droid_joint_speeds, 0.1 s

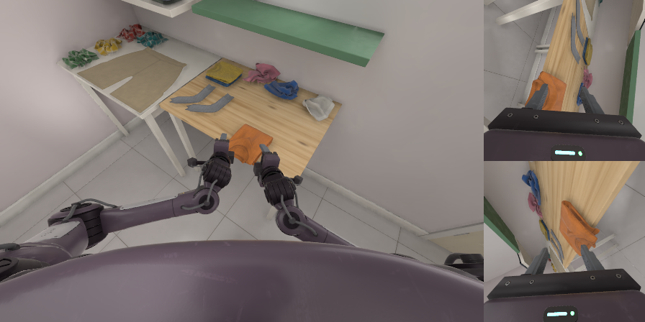R joints -1 31 -54 118 42 -41 -67, 488 -72 128, 88 14 -46, -48 11 -87, 64. L joints 30 32 -81 106 55 -57 -67, 541 72 127, 88 0 -47, 47 -13 87, 64. Torso joints 783. Base. Head 0 58. Camera 123 0 680, 53 0 -85, 0 -100 0

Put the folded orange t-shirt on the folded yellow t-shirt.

[-0.24, 0.07, -0.17, -0.22, 0.11, 0.97, 0.35, 0.41, -0.02, -0.22, -0.41, -0.43, 0.59, 0.65, -0.29, 0.42, 0.000, 0.000, 0.000, 0.00, 0.00, 0.00]
